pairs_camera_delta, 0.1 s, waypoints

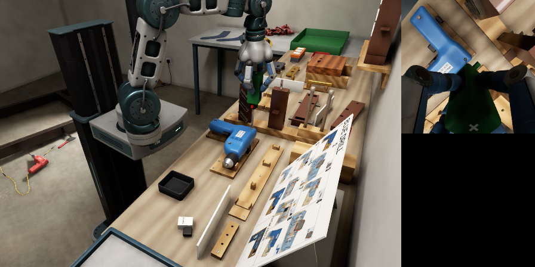R 184 -163 928, 9 82 56, 87 21 -45, 34, tips 0 -24 156, 28 0 157, 0 29 157, -25 0 156. Base. Camera 624, -3 -83 -55

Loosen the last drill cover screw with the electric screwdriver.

rotation rx=+0.0 ry=-1.1 rz=+0.7 grip=-14 thumb thumb_x=+0 thumb_y=+39 thumb_z=-28 index index_x=-55 index_y=+0 index_z=-50 middle middle_x=+2 middle_y=-55 middle_z=-49 ring ring_x=+52 ring_y=+0 ring_z=-48 | base forward=+0 left=+0 turn_left=+0.0
